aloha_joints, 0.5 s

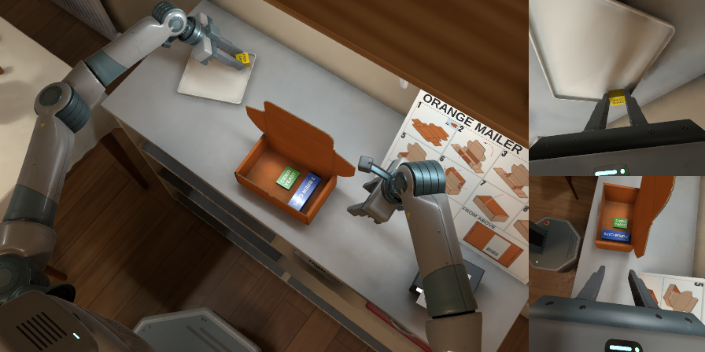R joints 103 43 -92 88 -65 81 -46, 657 -199 150, 0 38 -93, 100 2 0, 55. L joints 82 39 -77 55 98 -64 -33, 861 330 25, 40 -39 -83, 70 72 0, 35. Torso joints 555. Base. Camera 263 -349 1263, 26 30 -92, 60 -80 -9
[1.434, 0.683, -1.337, 0.957, 1.712, -1.116, -0.582, 0.27, 1.804, 0.757, -1.612, 1.538, -1.133, 1.420, -0.803, 0.43, 0.555, 0.000, 0.000, 0.000]

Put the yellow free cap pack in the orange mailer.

[1.485, 0.706, -1.333, 1.021, 1.691, -1.158, -0.494, 0.19, 1.804, 0.758, -1.612, 1.541, -1.133, 1.419, -0.802, 0.43, 0.555, 0.000, 0.000, 0.000]
